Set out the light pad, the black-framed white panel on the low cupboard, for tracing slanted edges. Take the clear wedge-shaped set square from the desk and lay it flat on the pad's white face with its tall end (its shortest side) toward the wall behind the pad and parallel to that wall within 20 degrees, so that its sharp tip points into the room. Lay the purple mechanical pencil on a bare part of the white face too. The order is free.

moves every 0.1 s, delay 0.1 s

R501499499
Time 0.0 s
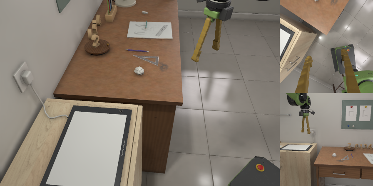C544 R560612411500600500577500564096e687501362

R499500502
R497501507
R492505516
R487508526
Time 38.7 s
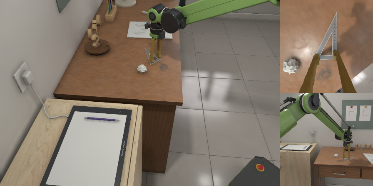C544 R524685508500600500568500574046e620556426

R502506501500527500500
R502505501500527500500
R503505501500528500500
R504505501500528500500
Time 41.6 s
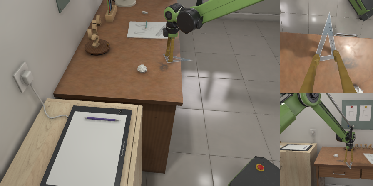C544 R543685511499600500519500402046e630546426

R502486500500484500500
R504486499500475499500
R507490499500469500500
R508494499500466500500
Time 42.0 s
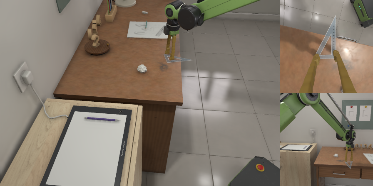C544 R545682511500600500539500408046e631544425

R509497498500465500500
R509499498501465500500
R511500498500465500503
R511500498500465500500
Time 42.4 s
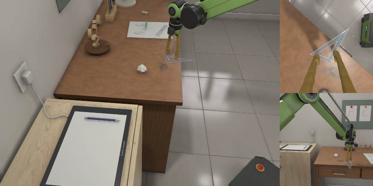C544 R548680510500600500578500438046e633542424

R510500499500465500500
R510499499500465500500
R510500499500465500500
R510500499500466500500
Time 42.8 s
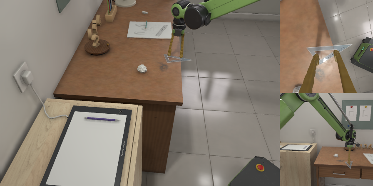C544 R552681510500600500599500484049e635540424

R510499498500466500500
R510500498500465500500
R510500498501465500500
R510500499501465499500
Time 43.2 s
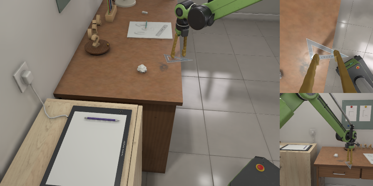C544 R556681510499600500594501533049e637539424

R510500499500465499500
R510500499500465500500
R510499498500466500500
R510499498500466500500
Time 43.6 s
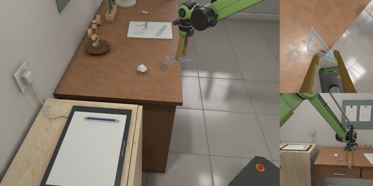C544 R560682509500600500566500575049e639537424

R509500499500468500500
R509499499500472500500
R507499498500477500500
R505500499500484500500
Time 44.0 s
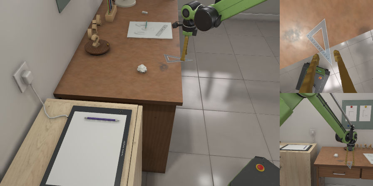C544 R564682509499600500526500597049e641536424

R504500499500490500500
hold
hold
hold
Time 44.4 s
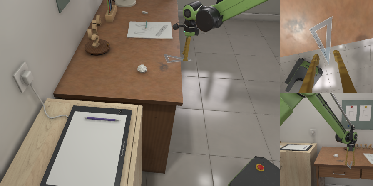C544 R566682509499600500509500600049e641535424

R500501500
R500503500
R499507500
R499509500
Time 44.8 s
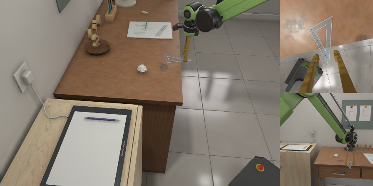C544 R565684509499600500510500600049e641536424

R499509500
R500507500
R500505500
R501503500
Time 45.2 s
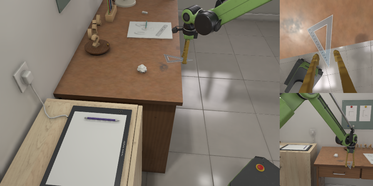C544 R565688509499600500510500600049e640538426

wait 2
R500499499
hold
R500499499500499500460
R500498500500499500460
R500498500500500500460
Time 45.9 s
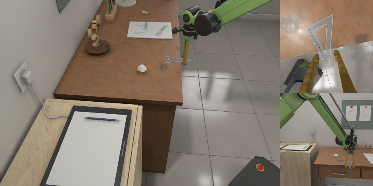C544 R565688509499600500509500600048e639539426

R501499499501501500460
R501499499501500500465
hold
hold
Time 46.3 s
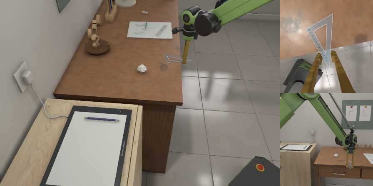C544 R565688509500600500509500600027e639538426

hold
hold
hold
R500493500
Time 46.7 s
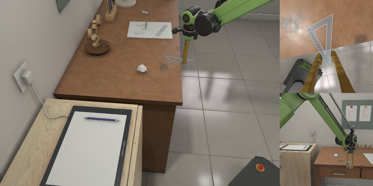C544 R565688509500600500509500600027e639539426

R500485500
R501472499
R500462498
R495451493
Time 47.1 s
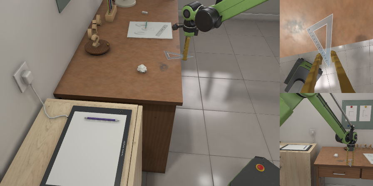C544 R565681509500600500509500600027e641536424

R489449487500501500500
R481454478
R473463470500502499500
R466478463500502499500
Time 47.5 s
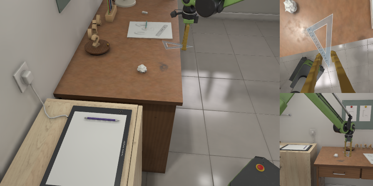C544 R559662503500600500510500600027e645527415

R463488458500503499500
R463495457499503500500
R462498456499503500500
R462499457499503500500
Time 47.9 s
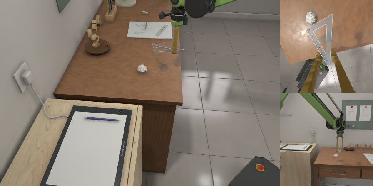C544 R544657486502600500514500599027e641525407

R461499457500503499500
R461499457499503499500
R462499457499503500500
R463499456499503500500
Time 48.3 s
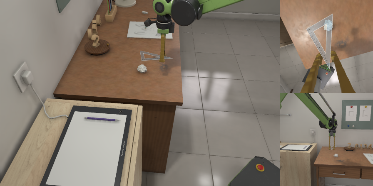C544 R528657468504600500518500598027e633527400

R464498455500503500500
R464499455500503499500
R465499454499503500500
R465499454499503500500
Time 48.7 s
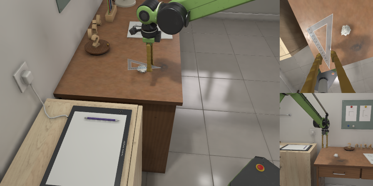C544 R513657449505600500523499597027e626530394

R466498453499503500500
R468499452499503500500
R469499452499503499500
R470499451499503499500
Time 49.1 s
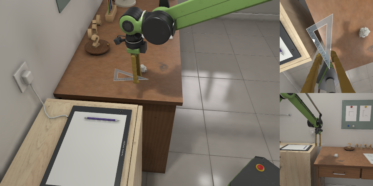C544 R499657430506600499527500596027e618534387

R471499449
R473499449499503500500
R475498448499503500500
R476500448499503500500
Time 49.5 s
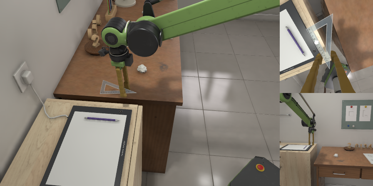C544 R487657409508600498531500595027e611539380

R478499446499503500500
R479499445499503500500
R480499446499502499500
R481499446
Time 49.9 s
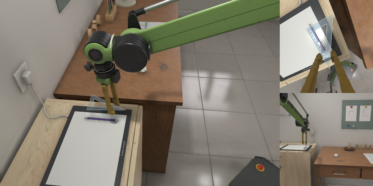C544 R478657387509600497535500594027e605543371

R480500447500501500500
R482503450
R484508455
R489514467
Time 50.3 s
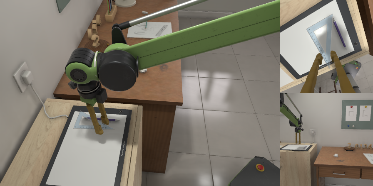C544 R470658366510600497535499594027e600549362

R493518478
R496516489
R498510495
R500504499
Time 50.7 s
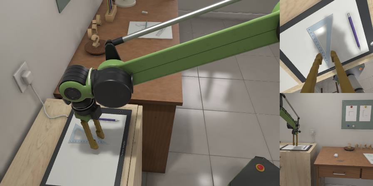C544 R467665358509600497535499594027e596554358

hold
hold
hold
R501501499
R501504499
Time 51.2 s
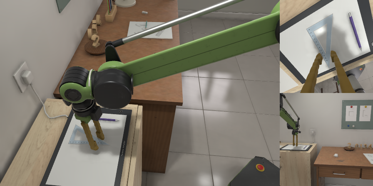C544 R467666358509600497535500593027e595555358

R501507499
R500508499
R500507499
R500506500
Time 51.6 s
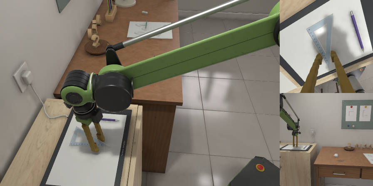C544 R467669358509600497535500594027e595556358

R501503500
R501502499
R501500499
hold
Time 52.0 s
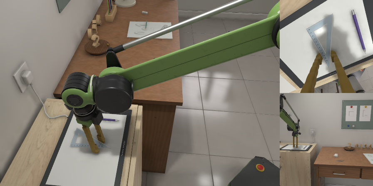C544 R467671358509600497535500594027e594557358

hold
R500499499500500500510
hold
hold
hold
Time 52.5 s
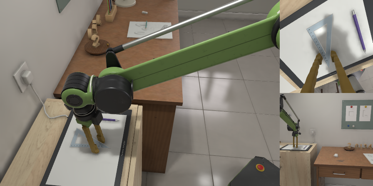C544 R467671358509600497535500594030e594557358

hold
hold
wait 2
R505498498
R510495496500500501500
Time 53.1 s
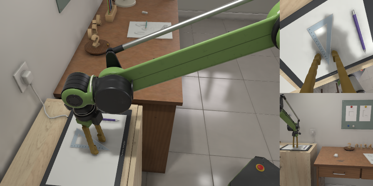C544 R467671358509600497535500594037e594557358

R516487493500500502500
R519478492501500502500
R515466494501500502500
R511459496501500502527
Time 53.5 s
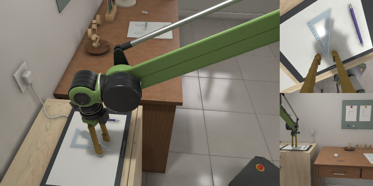C544 R473666356507600497535500593037e599549357

R513457498501500503500
R518458497501500503500
R523462497501500503500
R524469497501500502500
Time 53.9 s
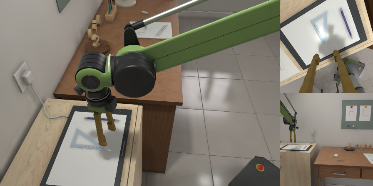C544 R478649355503600498535500593051e610537356

R522476497501500502500
R518481497
R513487497
R507492498501500500500
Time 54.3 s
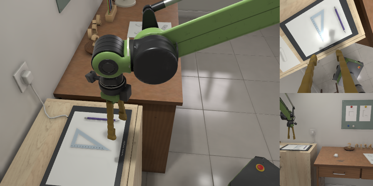C544 R487639354500600500535500594064e621527356

R504496499
R502498499500500500500
hold
hold
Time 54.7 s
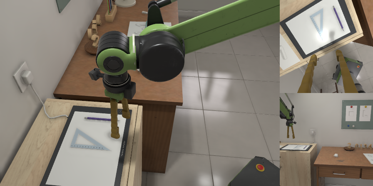C544 R489637354500600500535500594064e623525355

hold
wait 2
R501500499
hold
hold
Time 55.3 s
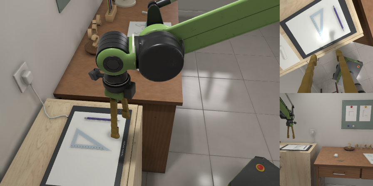C544 R489637354500600500535500594064e623525355

hold
hold
hold
hold
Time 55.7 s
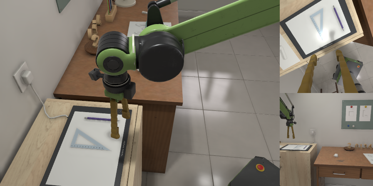C544 R489637354500600500535500594064e623525355

hold
hold
hold
hold
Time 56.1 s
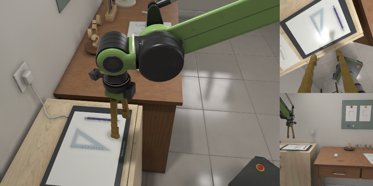C544 R489637354500600500535500594064e623525355

done
